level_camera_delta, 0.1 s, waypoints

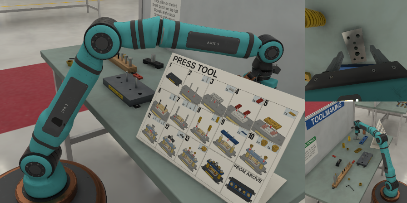R 396 507 911, 0 100 -1, 73 -1 -69, 80. Base. Camera 1418, 1 48 88, 100 -3 0

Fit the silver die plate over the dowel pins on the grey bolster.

R500502500501502500500 B500500500
